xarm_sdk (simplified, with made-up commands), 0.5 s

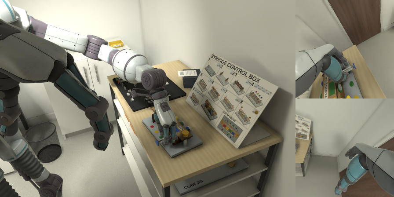R 591 -364 534, 0 0 -100, 100 0 0, 119, tips 21 -14 152, 30 130 154, 6 130 155. L 692 134 62, 0 -1 -100, -58 82 -1, 23, tips 22 -36 153, 34 -80 155, 10 -80 155. Base. Camera 769 -581 729, -16 82 -54, 99 15 -7
right.set_servo_cartesian([590.9, -364.0, 533.7, 180.0, -0.1, 90.1])
right.set_gripper_position(850)
right.move_thumb(21.3, -13.6, 151.9)
right.move_index(30.0, 129.6, 153.6)
right.move_middle(5.7, 130.2, 154.5)
left.set_servo_cartesian([692.5, 134.3, 61.7, -179.6, -0.1, -144.8])
left.set_gripper_position(166)
left.move_thumb(21.7, -36.3, 153.2)
left.move_index(33.7, -80.2, 155.1)
left.move_middle(9.5, -79.6, 155.0)
base.move(0.0, 0.0, 0.0)

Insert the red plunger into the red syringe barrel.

right.set_servo_cartesian([590.8, -363.9, 534.0, 180.0, -0.1, 90.1])
right.move_thumb(21.2, -13.5, 151.9)
left.set_servo_cartesian([656.6, 121.4, 88.0, -179.6, -0.1, -144.8])
left.set_gripper_position(165)
left.move_thumb(21.7, -36.4, 153.2)
left.move_index(33.6, -79.4, 155.1)
left.move_middle(9.5, -79.0, 154.9)
